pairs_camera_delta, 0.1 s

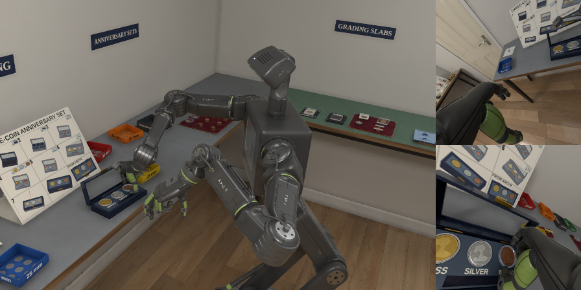R -346 169 1667, -7 89 45, -58 -40 71, 30, tips 15 17 107, 16 78 107, 6 45 64, -10 41 57, -22 41 52. L -146 199 1242, -6 89 45, 99 1 11, 77, tips 15 -1 125, 24 -93 125, 6 -93 126, -10 -40 66, -22 -39 60. Base. Camera 944, 6 -89 -45

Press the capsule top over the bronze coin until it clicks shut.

R: position x=+0 y=-6 z=-4 grip=-1 thumb thumb_x=+1 thumb_y=+2 thumb_z=-1 index index_x=+0 index_y=-2 index_z=+0 middle middle_x=+0 middle_y=-1 middle_z=+8 ring ring_x=+0 ring_y=-1 ring_z=+7 little little_x=+1 little_y=-2 little_z=+5 | L: position x=+0 y=+0 z=+0 grip=-1 thumb thumb_x=+0 thumb_y=+0 thumb_z=+0 index index_x=+0 index_y=+1 index_z=+0 middle middle_x=+0 middle_y=+0 middle_z=+0 ring ring_x=+0 ring_y=+0 ring_z=+0 little little_x=+0 little_y=+0 little_z=+0 | base forward=+0 left=+0 turn_left=+0.0
